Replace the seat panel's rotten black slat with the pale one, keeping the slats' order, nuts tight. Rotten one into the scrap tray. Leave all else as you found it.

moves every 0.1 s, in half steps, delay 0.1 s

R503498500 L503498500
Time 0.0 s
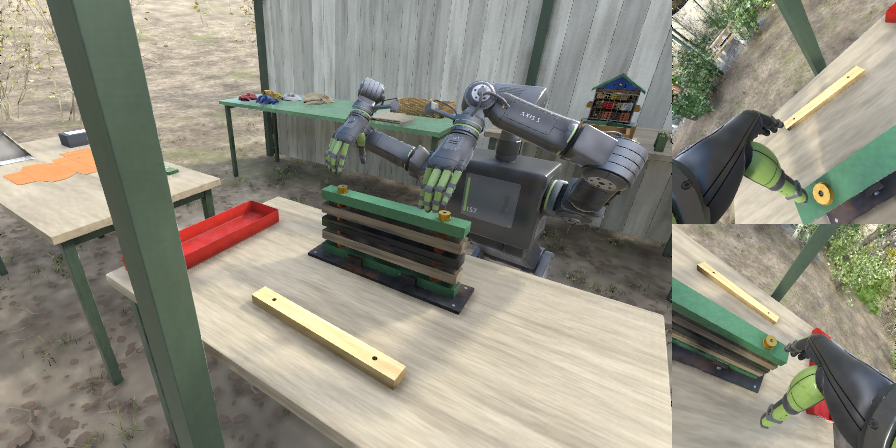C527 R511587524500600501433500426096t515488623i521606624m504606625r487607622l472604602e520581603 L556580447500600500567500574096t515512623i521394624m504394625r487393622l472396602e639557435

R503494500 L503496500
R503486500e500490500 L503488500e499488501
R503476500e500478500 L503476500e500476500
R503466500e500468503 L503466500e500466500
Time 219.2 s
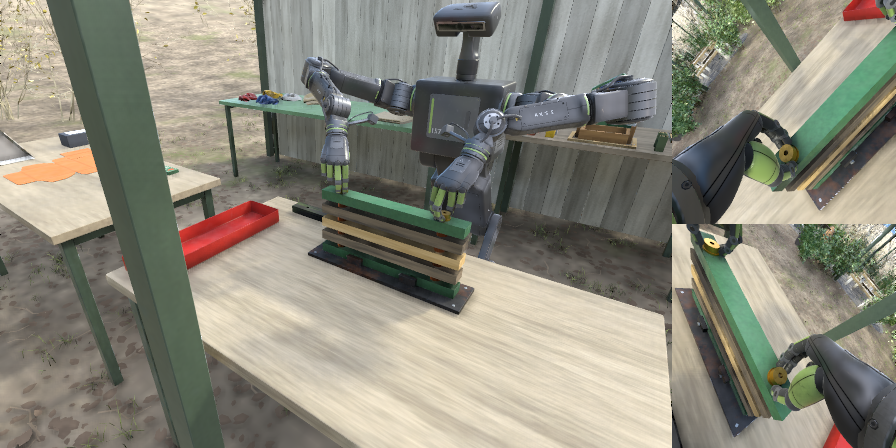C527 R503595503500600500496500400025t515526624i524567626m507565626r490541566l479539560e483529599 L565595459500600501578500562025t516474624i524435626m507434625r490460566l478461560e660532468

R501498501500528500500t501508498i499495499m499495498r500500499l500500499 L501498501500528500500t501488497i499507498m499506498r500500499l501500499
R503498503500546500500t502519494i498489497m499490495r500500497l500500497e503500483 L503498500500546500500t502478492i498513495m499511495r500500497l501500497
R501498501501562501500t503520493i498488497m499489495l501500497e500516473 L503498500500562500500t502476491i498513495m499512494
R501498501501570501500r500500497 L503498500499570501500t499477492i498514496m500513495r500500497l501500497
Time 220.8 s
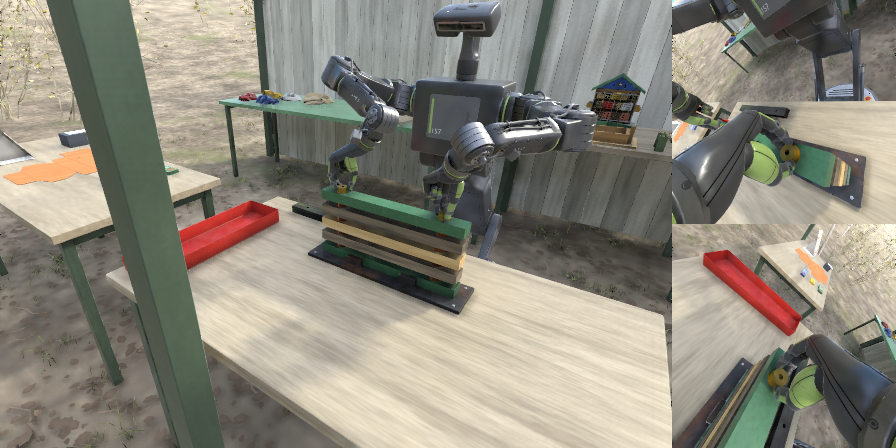C527 R503595503500600500418500557021t512528624i523564626m506562626r490542559l478541553e503527558 L564595459500600500509500400019t514471624i523436626m506438625r490458557l478459551e630547466

R503498500500510500500t500507498i501498499m500496498 L507500502499510499500
Rr500500499l501500500 Lt499487496i499511496m500503498
Rt501505499i500499500m500496499 Lt499488497i498510497m500502499r500499500l500499500
Rt501507499 Lt499490497i498509497
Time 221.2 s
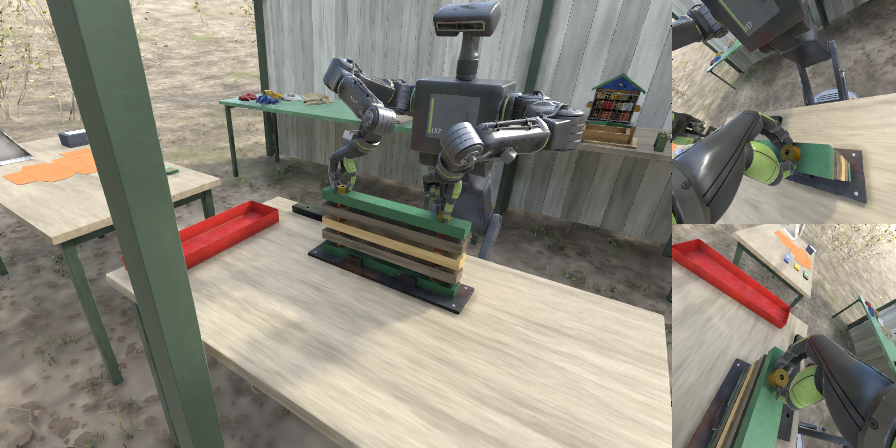C527 R503595503499600500426500567020t511528624i524564625m506563625r490541561l478540555e504528556 L564595459500600501497501400019t515471624i524435626m506438625r490458556l478459551e626547467

Rt499512497i499496499m500493497r500501499l500501499 Lt500488497i498511497m500503499
Rt499509498i500497499m500495498 Lt500491498i499508498m500502499
Rt500501499i500499499m500499499r500499500l500499500 L504500499t500498500i500502500m500501500
Rt501497500i500502500m500502500r500499501l500499501 Lt500501500i500498500m500498500
Rt501495500i500504500m500504500 Lt500504500i500497500m500496500
Rt501493500i500508500m500509500 Lt500507500i500493500m500492500r500501501l500501501
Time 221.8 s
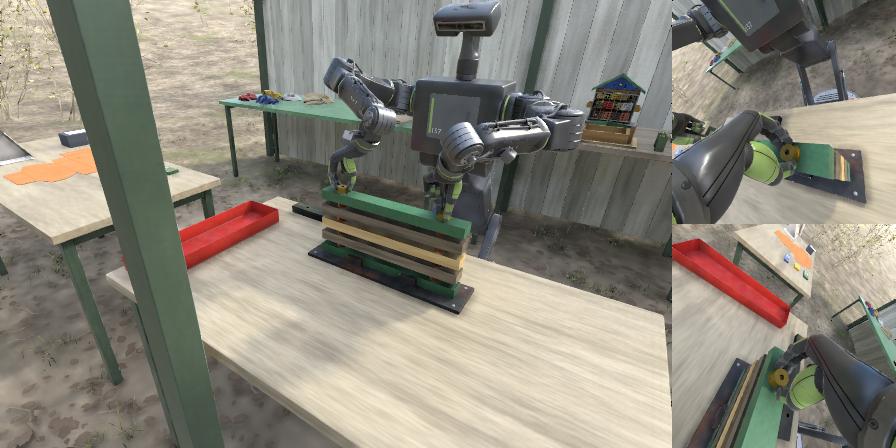C527 R503595503500600500426500567022t510527624i524564625m506564626r490541560l478540554e504528556 L564595459500600501497501400021t515472624i524434626m506437625r490457556l478458551e626547467

Rt502490500i500512500m500513499r500500502l501500502 Lt500512500i500488499m500485500r500502504l501502504
Rt503493500m500510499 Lt500509500i500491499m501485500r500501504l500501503
Rm500505500r500500502l500500502 Lt500505500i500496499m500492500r500501503l501502505
R501492504r500500502l500500502 L501494504m500499500r500502504l500500503
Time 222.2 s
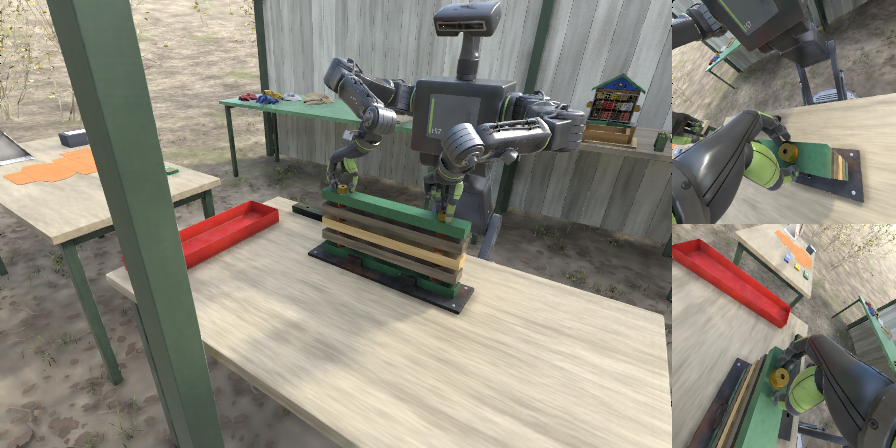C527 R503595503500600500426500567043t513518624i524576625m506576625r490541562l479539556e504528556 L565596459501600500497501400044t515482624i524423625m506423625r490459559l478459554e626547467

R501480504t501499500r500500502 L501480504m500502500r500502504l500500503
R501466504r500500502l500500502 L501464504l500500502
R501456507500496500500r500500502 L503452503499496501500r500500502
R501456513499492501500t501492501i500508500m500508500e506462516 L506452503499488501500r500500502
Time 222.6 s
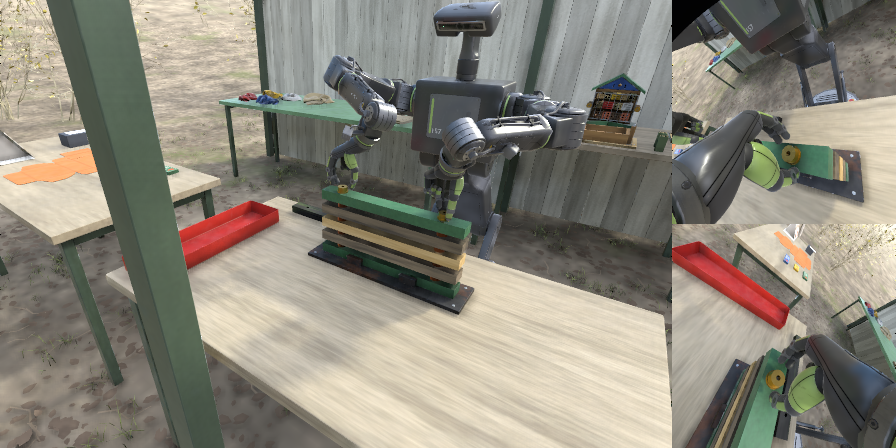C527 R504591503500600500426500567045t514517624i524577625m506577625r490541564l478539558e504526557 L565592459501600500497500400046t515483624i524423625m506422625r490460564l478460558e626546467

R503472524496484501500t501490501i500510500m500510500r500499501l501500501e505452526 L514464503500476500500l501500501
R503490535496476501500e493458537 L520478504500462500500r500499501
R502500550496464504500e478466553 L527482502500446500500
R502502561493456504500 L534482501500432500500l500501501
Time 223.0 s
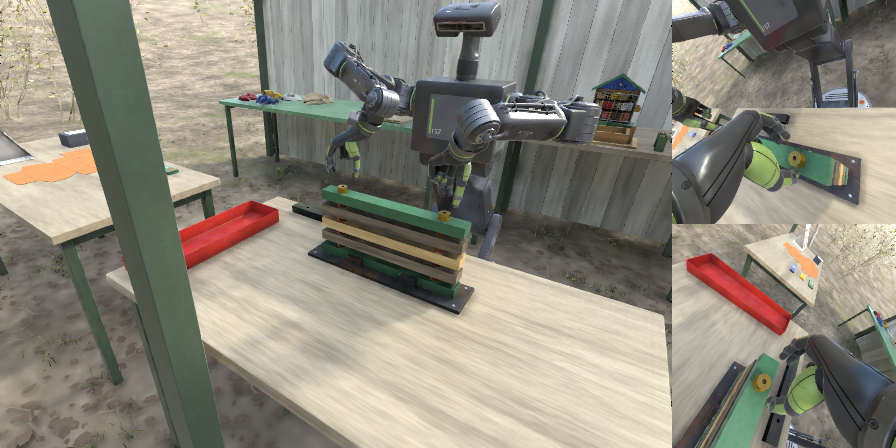C527 R504585508499600497418501558063t515508625i524586625m506586625r490540566l479539560e504516563 L567584459500600500515500401045t515483624i524423625m506422625r490460566l479460559e634543466

R502504569490450504500 L540480501500422500500e609492500
R500504574490444504500e448502594 L540476499500416500500e613486510
R499506572491444503500 L538476497501412501500e606488517
R495510565490446501500 L534478493501412501500e598490523
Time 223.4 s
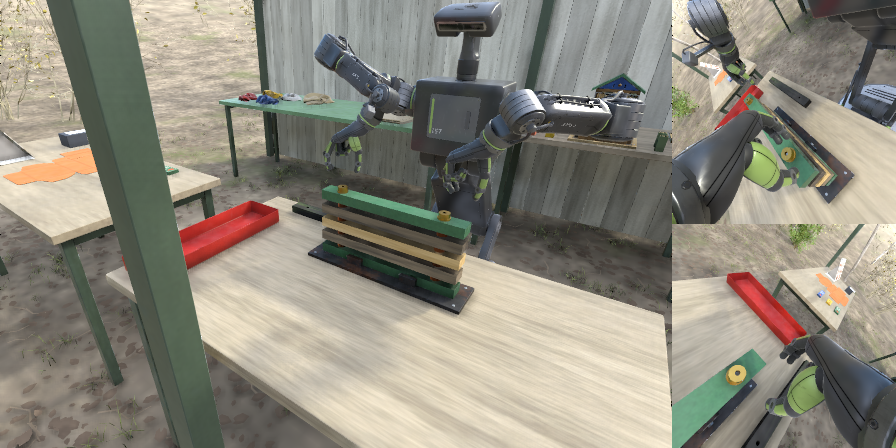C527 R505587521498599490403500523065t515507625i524587625m506587625r490540566l479539560e495513581 L576580458501600500566499425045t515483624i524423625m506422625r490460566l479461560e657541466

R492520553492450500500 L533478491500412500500
R487530539493458498500 L533476491500414500500
R485542525494466497500e466562570 L534478490501414499500
R484550518494470497500e471572560 L534478490501412499500
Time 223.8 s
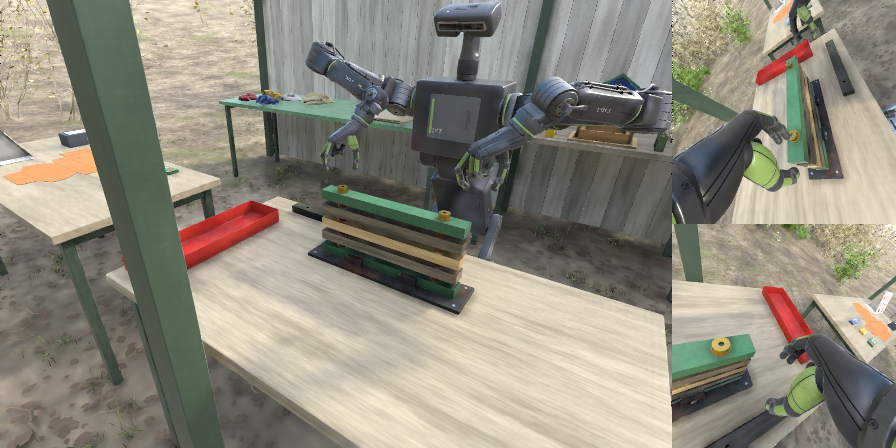C527 R504591532503599483401500486065t515507625i524587625m506587625r490540566l479539560e486519603 L583576456500600500598500482045t515483624i524423625m506422625r490460566l479461560e677538472

R484552515496472498500e477574557 L534476490500412500500
R485550516494472500500e485572560 L536478494501414501500
R487546518494474500500e492562562 L534480498501422501500
R489542518496478498500e498550557 L530482500500434500500
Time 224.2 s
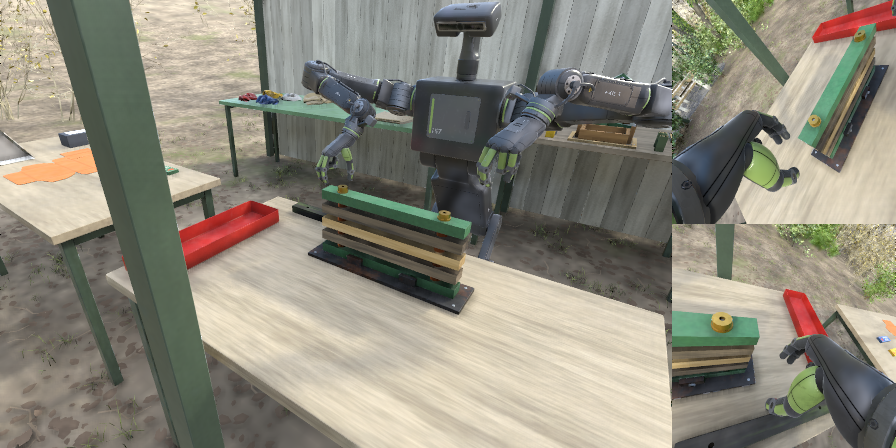C527 R501602535508598481407500464065t515507625i524587625m506587625r490540566l479539560e481535616 L591571454500600501589500545045t515483624i524423625m506422625r490460566l479461560e687536477

R494542520496478496500e504546557 L524486499499448499500
R495546524496474496500e509548568 L521490502501460499500
R495554532494470497500e517554580 L517492509501474499500
R500564544493466495500e526552587 L518494516500486500500
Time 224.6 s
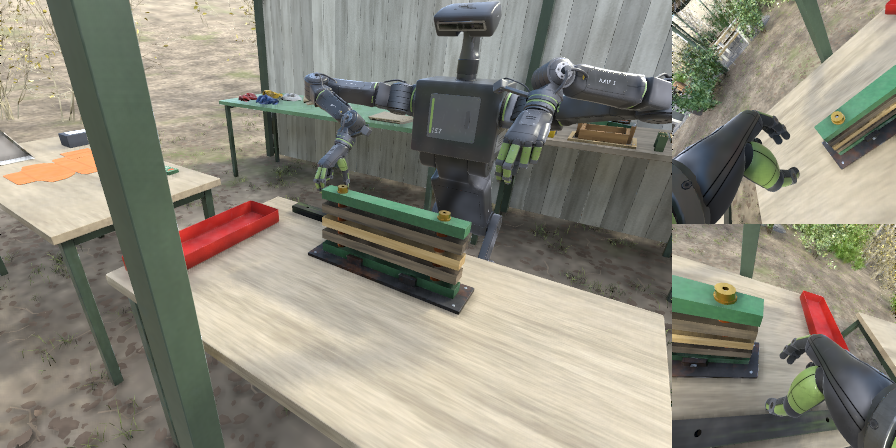C527 R499612540514597480415501447065t515507625i524587625m506587625r490540566l479539560e482546630 L596568453499600500563500577045t515483624i524423625m506422625r490460566l479461560e688534479

R508566558493464495500 L522496526500494500500
R513558561496466496500 L523498531
R512544549496474496500 L519498526
R507534534497482497500 L514498517
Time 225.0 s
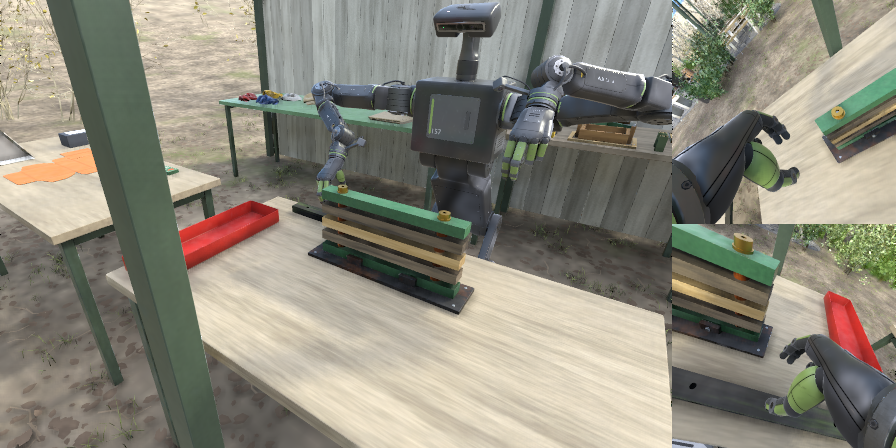C527 R500626551522596481432500427065t515507625i524587625m506587625r490540566l479539560e489554648 L601568458499600500558500582045t515483624i524423625m506422625r490460566l479461560e691535480

R502524520499486499500 L507498507
R501516510499490499500
R498506504 L500500500
hold
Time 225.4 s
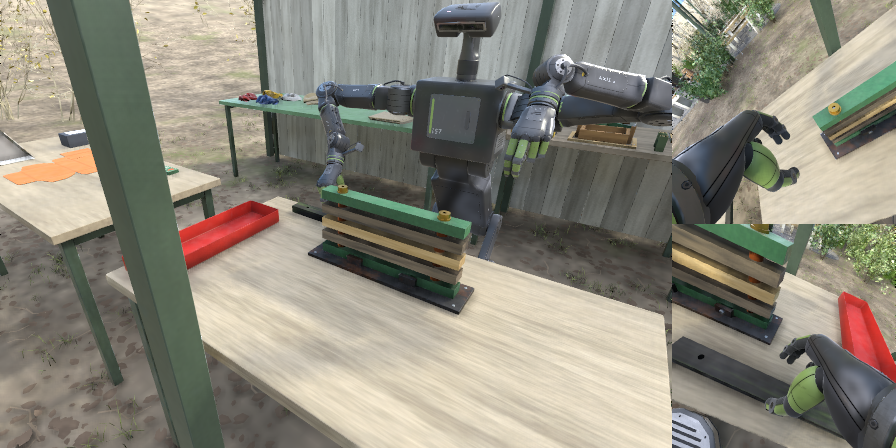C527 R501632556525595481441500419065t515507625i524587625m506587625r490540566l479539560e493555653 L602568460499600500558500581045t515483624i524423625m506422625r490460566l479461560e693536481

hold
hold
hold
R501498499
R503498497 L504500499
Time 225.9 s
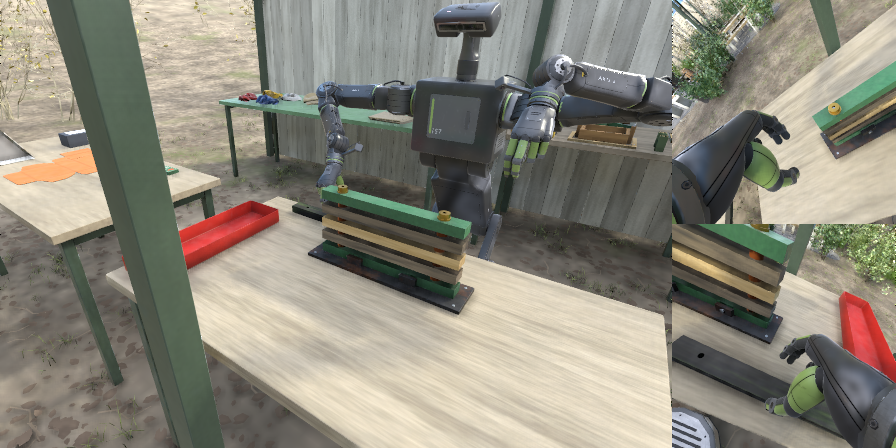C527 R501632556525595481441500419065t515507625i524587625m506587625r490540566l479539560e493555653 L602568460499600501558500581045t515483624i524423625m506422625r490460566l479461560e693536481

R503500497
hold
hold
R501500501
R503512503
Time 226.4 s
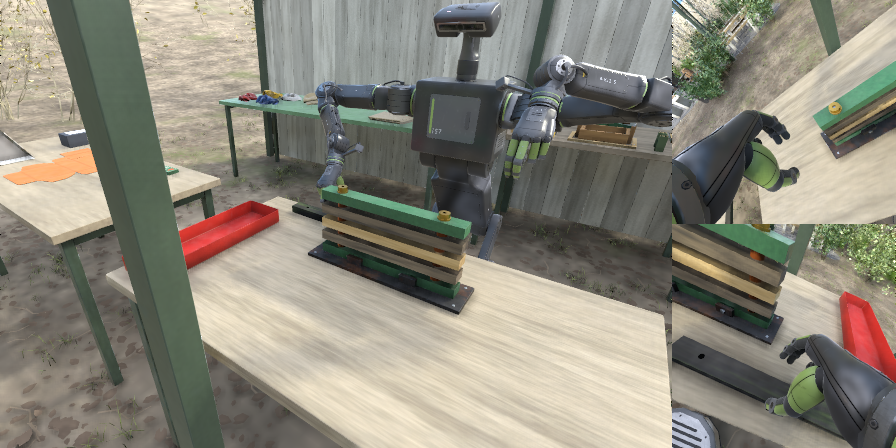C527 R502632555525595481441500419065t515507625i524587625m506587625r490540566l479539560e492555653 L603568460499600501558500581045t515483624i524423625m506422625r490460566l479461560e693536481

R504528504
R504546504500502500500 L500498500
R503556503t500504500i500495500m500495500
R504550502e488514473
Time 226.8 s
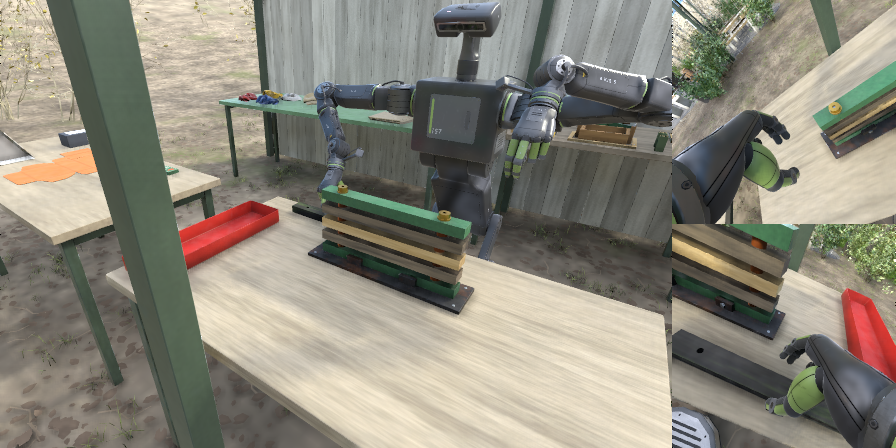C527 R502639556525595481440500420065t515507625i524587625m506587625r490540566l479539560e490556650 L603568460499600501558500581045t515483624i524423625m506422625r490460566l479461560e693536481

R501536501i500495500m500495500
R501518501t499503500i500495500m500495500
R500504500t499503500i500495500m500495500
Ri500495500m500495500
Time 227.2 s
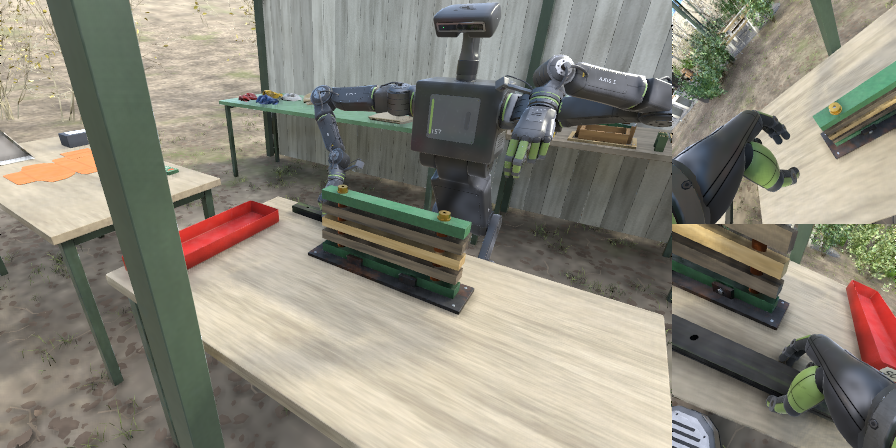C527 R502647556526595482440500420055t515511625i524581625m506581625r490540566l479539560e488558645 L602568460499600501558500581045t515483624i524423625m506422625r490460566l479461560e693536481

Rt500503500i500495500m500495500
Rt500503500i500495500m500495500
Rt500504500i500495500m500495500
Rt500505500i500495500m500495500
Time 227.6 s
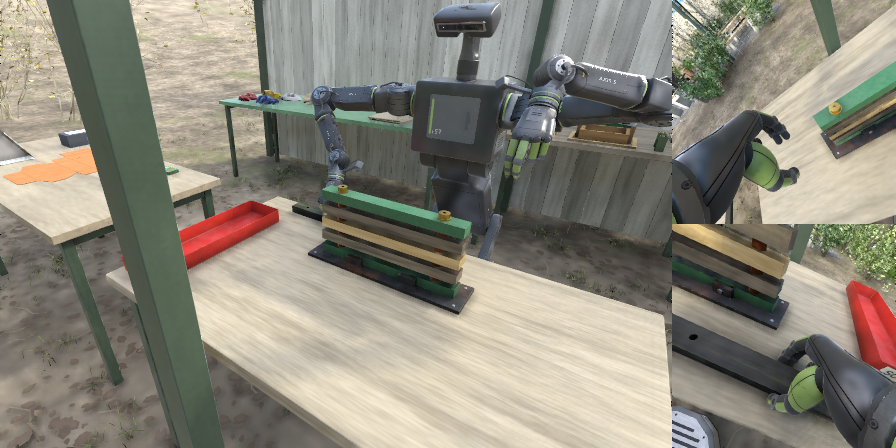C527 R502647556525595482440500420046t515514625i524575625m506575625r490540566l479539560e488558645 L602568460499600501558500581045t515483624i524423625m506422625r490460566l479461560e693536481

Rt500500499i500495500m500498500
Rt501506499i499498500m500497499
Rt501517497i499494498m500493497r500501498l500500498
Rt502527494i498490497m499489496r500500497
Rt502527494i499488497m499489496l501500497
R500494500t502527494i499487497m499487496r500500497
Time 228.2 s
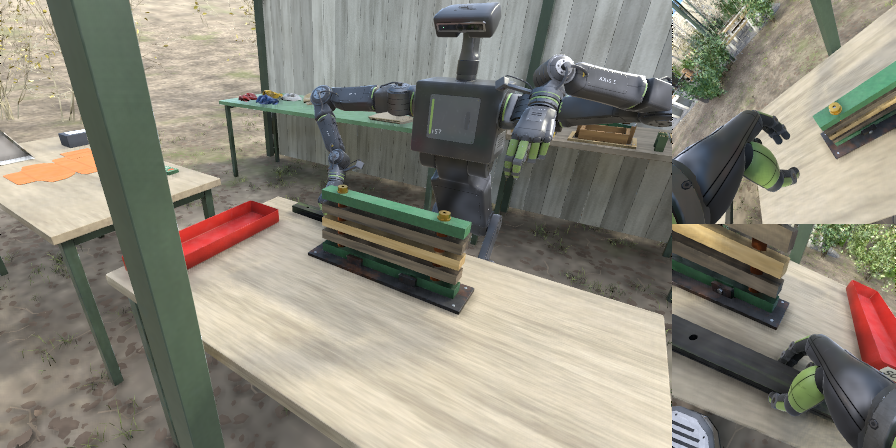C527 R502647556525595482440500420040t515516624i524571625m506571625r490540564l479539558e488558645 L602568460499600501558500581045t515483624i524423625m506422625r490460566l479461560e693536481

R501482501r500500497l501500498
R501466501r500500497l500500498
R500446500r500500497l500500498
R501432501
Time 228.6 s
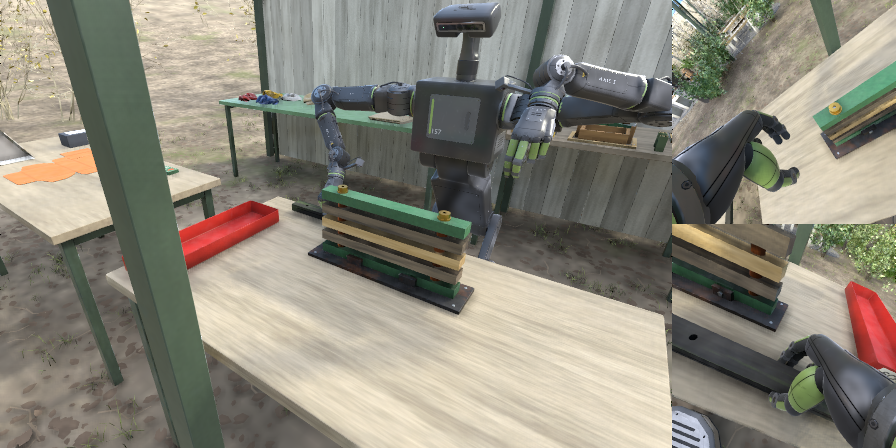C527 R502644556525595482440500420039t514517624i524571625m506571625r491540561l479540556e489557647 L602568460500600501558500581045t515483624i524423625m506422625r490460566l479461560e693536481

R497432506500502500500r500501497l500500498
R490440512500504500500
R471460524500510500500l500501498
R452482536501516499500
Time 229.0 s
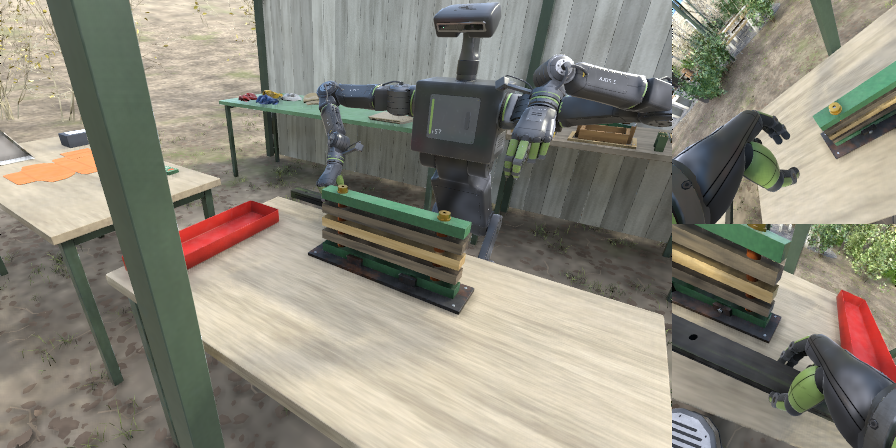C527 R501630557525595481439500421039t514517624i524571625m506571625r491541558l479540553e494555656 L602568460499600501558500581045t515483624i524423625m506422625r490460566l479461560e693536481

R434492550500520500500r499501499
R423496561500524500500
R420498564500526500500i498487497r499501499l500501499
R417498561500528500500
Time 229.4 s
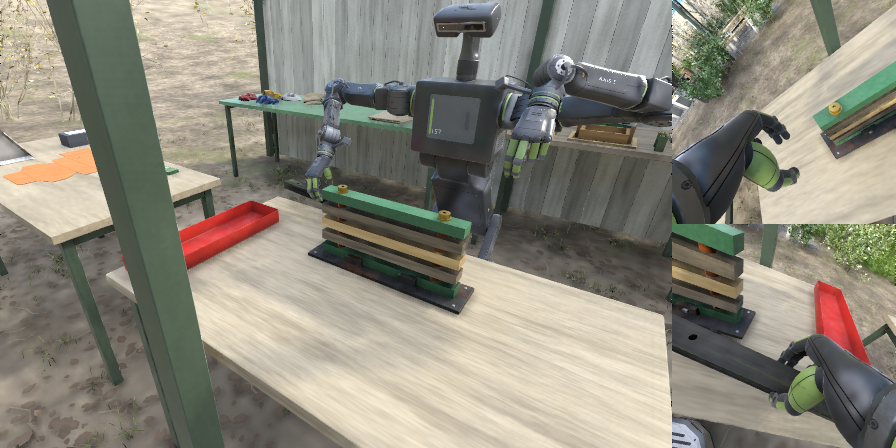C527 R487628568522595478428500431039t514517624i524571625m506571625r490541557l479541552e503554665 L602568460499600501558500581045t515483624i524423625m506422625r490460566l479461560e693536481

R415496546500532500500
R415496529500534500500r500502499
R421496506500536503500
R427498489501538501500
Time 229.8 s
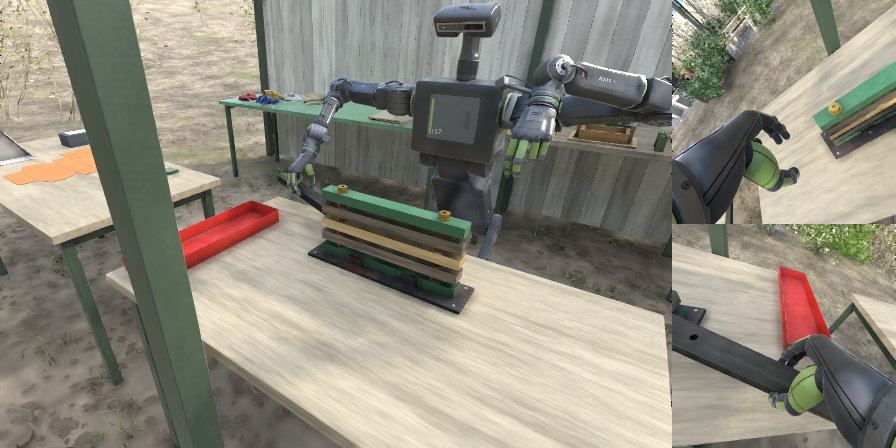C527 R468628578517595473414501449039t514517624i523571625m506571625r490542556l478541551e506552668 L602568460499600501558500581045t515483624i524423625m506422625r490460566l479461560e693536481

R434496474501538501500
R438496462500536503500
R442494455500536503500
R444496454500536500500
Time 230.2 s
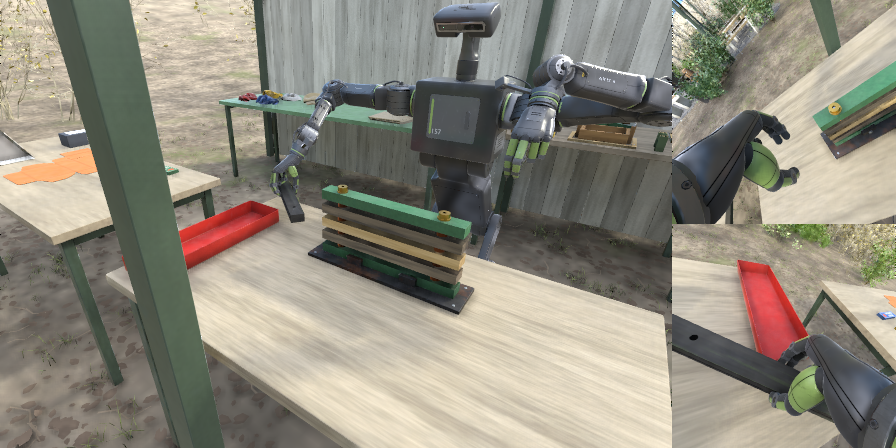C527 R452628573508595469403500475039t514517624i523571625m506571625r490543556l478542551e498554660 L602568460499600501558500581045t515483624i524423625m506422625r490460566l479461560e693536481

R442496453500536500500
R444496457501536501500e455498425
R445494456500536503500e461496419
R445494456500536503500e466496419
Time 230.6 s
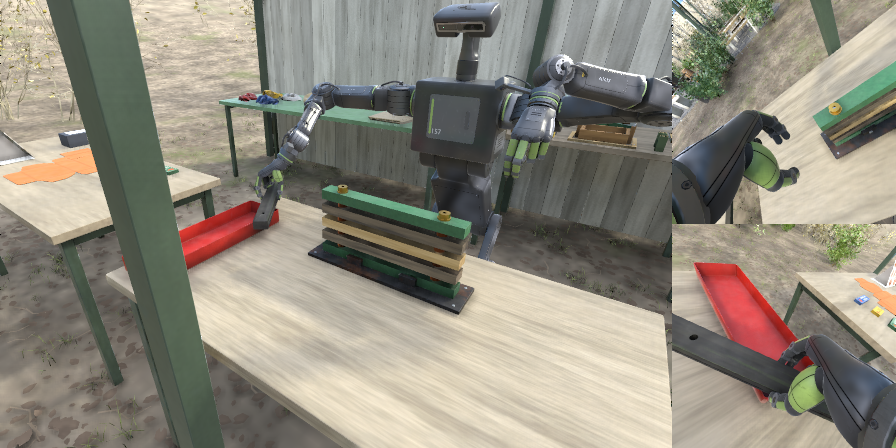C527 R439629563500595469400501503039t514517624i523571625m506571625r490543556l478542551e487555644 L602568460500600501558500581045t515483624i524423625m506422625r490460566l479461560e693536481

R446496457500538500500e469500411
R444496457500536500500e475502409
R444496457501536501500e481504406
R446496457501536501500e488508405
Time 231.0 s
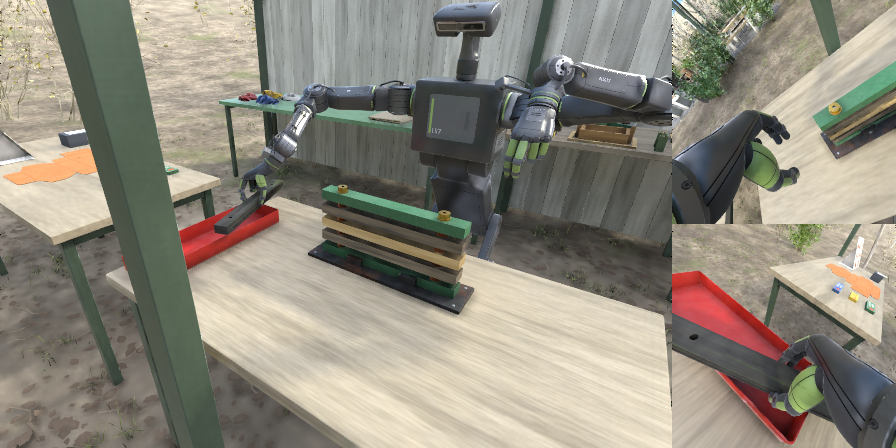C527 R425629553491595470405501530039t514517624i523571625m506571625r490543556l478542551e481554626 L602568460500600501558500581045t515483624i524423625m506422625r490460566l479461560e693536481

R449496457499534501500e494512405
R453496461499530501500e499516408
R466496475500524500500e504512428
R479494484500516500500
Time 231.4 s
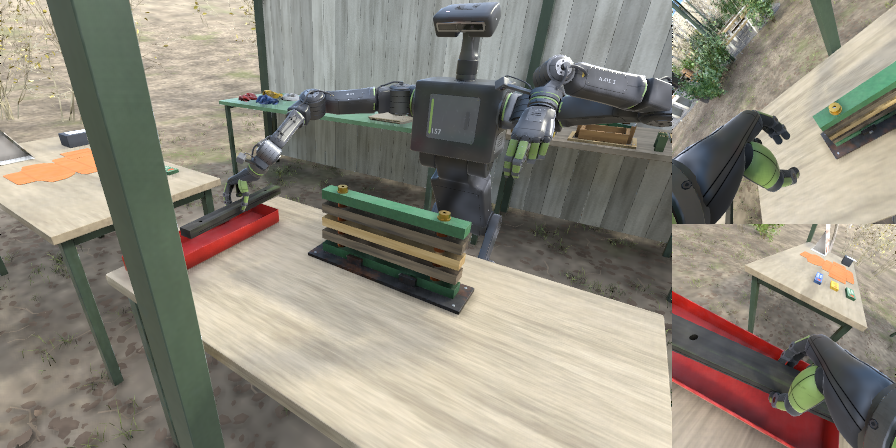C527 R412629544484595473415501553039t514517624i523571625m506571625r490543556l478542551e479557605 L602568460500600501558500581045t515483624i524423625m506422625r490460566l479461560e693536481

R492496494
hold
hold
hold
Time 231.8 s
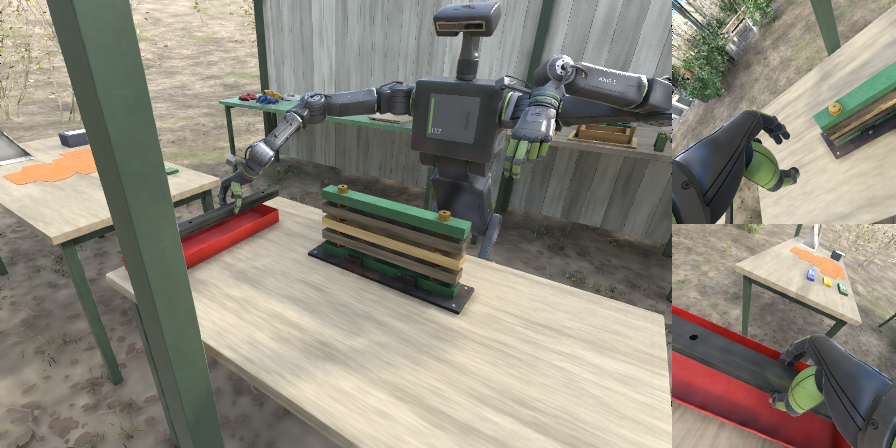C527 R409629542482595475420501559039t514517624i523571625m506571625r490543556l478542551e480558599 L602568460500600501558500581045t515483624i524423625m506422625r490460566l479461560e693536481

hold
hold
B503500500
B514500500
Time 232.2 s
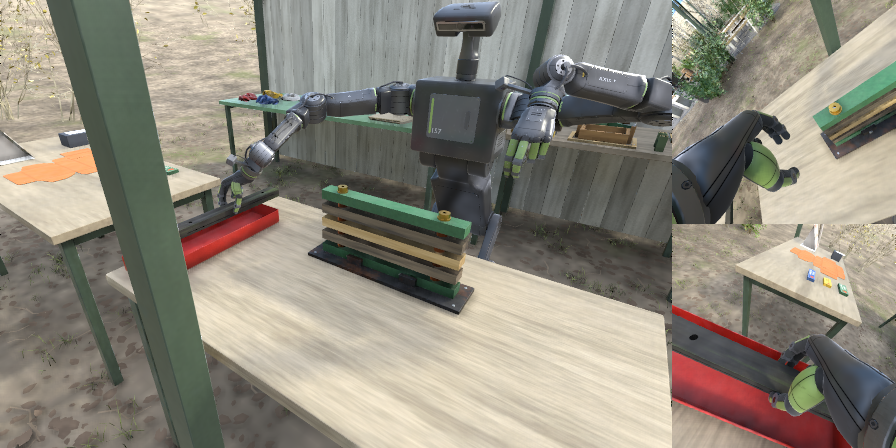C527 R409629542482595475419501559039t514517624i523571625m506571625r490543556l478542551e480558599 L602568460499600501558500581045t515483624i524423625m506422625r490460566l479461560e693536481

B527500500
B537500499
R495504491 B540500499
B536500500
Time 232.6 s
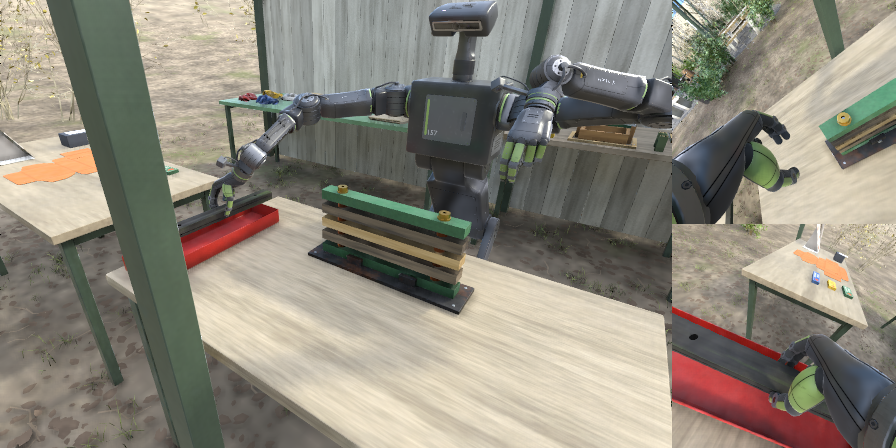C527 R402628533482595474420501559039t514517624i523571625m506571625r490543556l478542551e474558590 L595568450499600500558500581045t515483624i524423625m506422625r490460566l479461560e687536473

B526500500
B511500500
hold
hold
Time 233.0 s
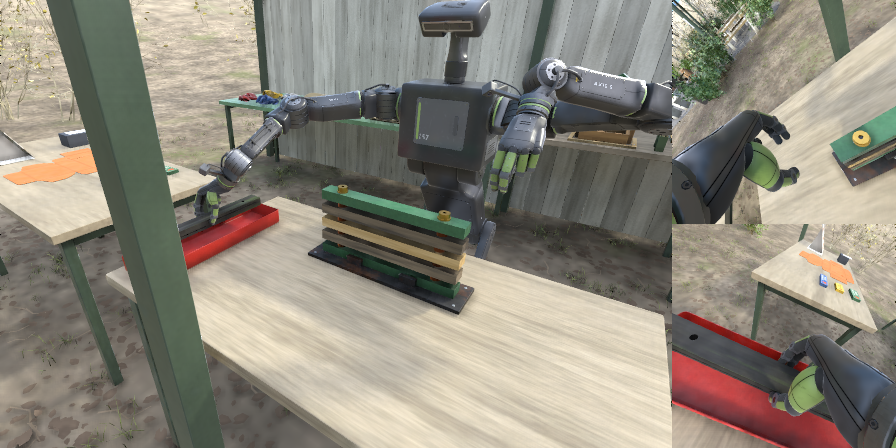C527 R396629524482595475420501559039t514517624i523571625m506571625r490543556l478542551e467557582 L589568442500600501558499581045t515483624i524423625m506422625r490460566l479461560e680536464

hold
hold
hold
hold
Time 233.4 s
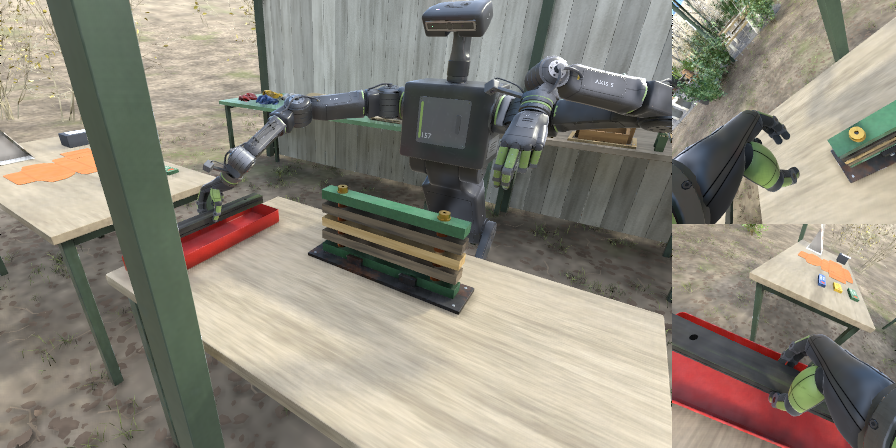C527 R397628525482595475419501559039t514517624i523571625m506571625r490543556l478542551e467558582 L590568443499600501558500581045t515483624i524423625m506422625r490460566l479461560e680536464

hold
hold
hold
R504510502
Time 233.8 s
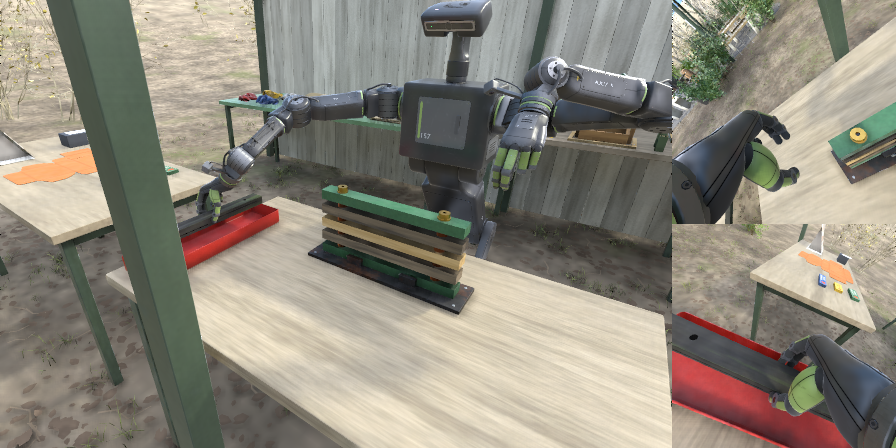C527 R397628525482595475420501559039t514517624i523571625m506571625r490543556l478542551e467558582 L590568443499600501558500581045t515483624i524423625m506422625r490460566l479461560e680536464

R504530499
R503548500
R503556503
R504550502
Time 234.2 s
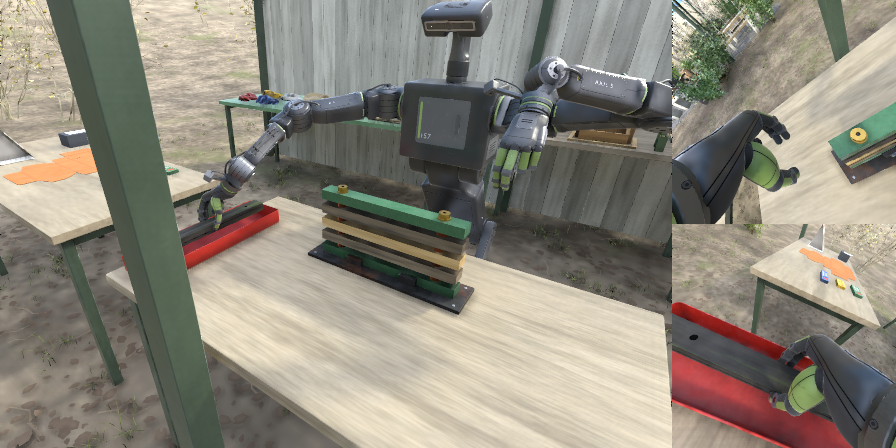C527 R397637525482595475419501559039t514517624i523571625m506571625r490543556l478542551e468561580 L589568443500600501558500581045t515483624i524423625m506422625r490460566l479461560e680536464

R504538502
R504526502
R501518501t501520496i499490498m500490497
R501508501t500507499i500497499m500497499
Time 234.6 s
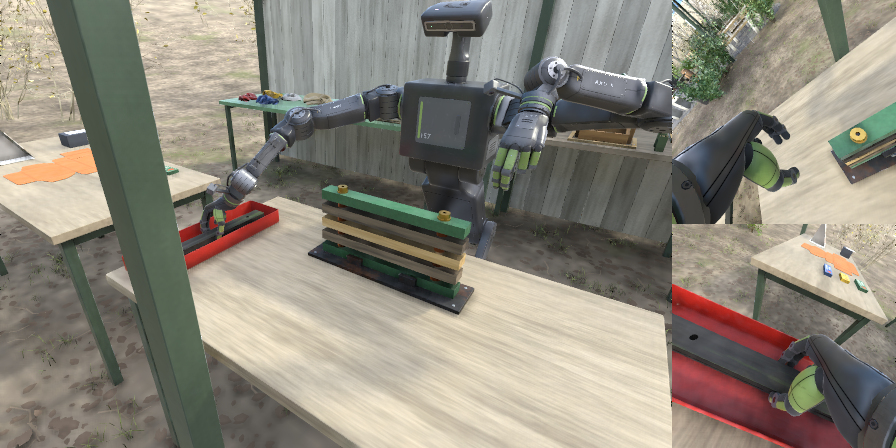C527 R397646525482595475420501559039t514517624i523571625m506571625r490543556l478542551e469567577 L590568443499600501558500581045t515483624i524423625m506422625r490460566l479461560e680536464

Rt500499500i500501500m500501500
Rt500497500i500503500m500503500
Rt500495500i500505500m500505500
Rt501492500i500512500m500512500r500498504l500499502
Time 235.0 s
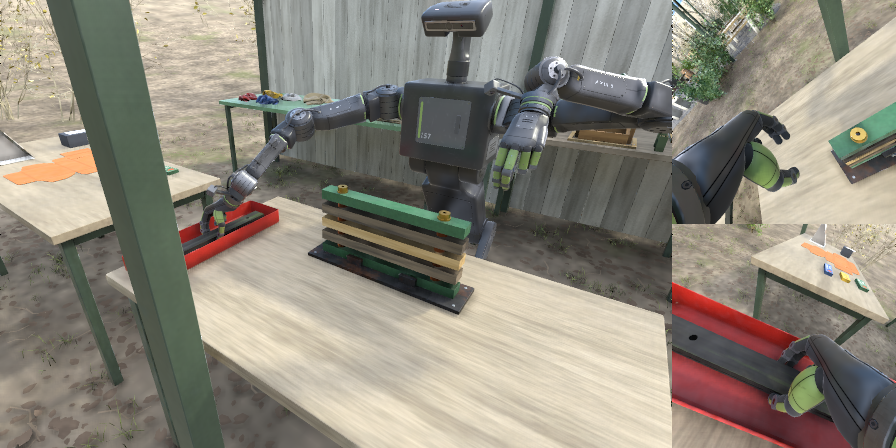C527 R397646525482595475419501559045t514514624i523573625m506573625r490543556l478542551e469568576 L590568443499600501558500581045t515483624i524423625m506422625r490460566l479461560e680536464

Rt501495500i500509500m500510500l501498505
Rt501499500m500506500r500498507l500499504
Rr500500504
Rr500500502l500500502
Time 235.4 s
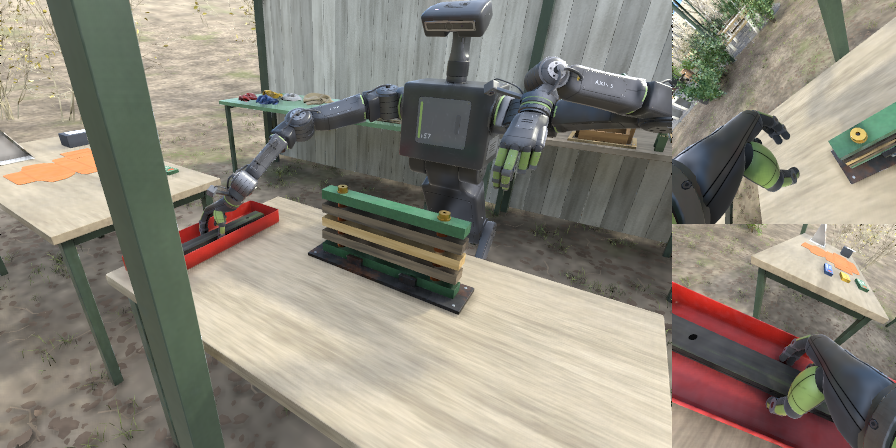C527 R397646525482595475419501559059t515509624i523583625m506584625r490541561l478540555e469568576 L590568443499600501558500581045t515483624i524423625m506422625r490460566l479461560e680536464

Rt500501500r500500502
R501496501r500500502
R501486501r500500502l500500502
R501470501r500500502
R500444500e492466512
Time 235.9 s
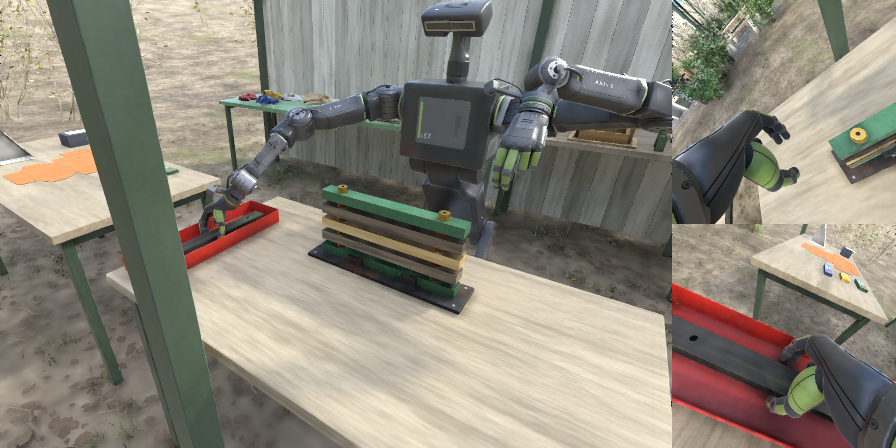C527 R397645525482595475419500559058t515510624i523583625m506584625r490541564l478540558e469567577 L590568443499600501558500581045t515483624i524423625m506422625r490460566l479461560e680536464

R501424501r500499501l501500501e491454519
R501410501r500499501
R503404503
R507402507l500499501
